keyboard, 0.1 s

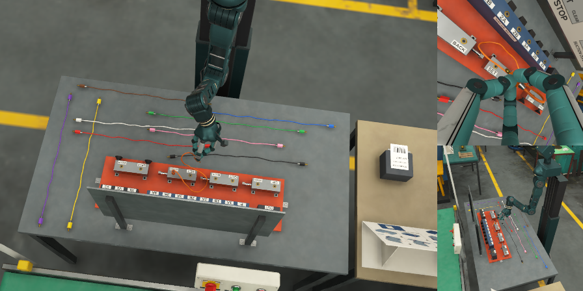R 35 1723 672, -21 81 -54, -96 -29 -6, 2, tips 0 2 149, 12 7 152, -12 7 152. Base. Camera 1927, 6 92 38, 100 -6 0

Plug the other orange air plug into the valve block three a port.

> a8 f1 s12 i1 q1 j4 z21
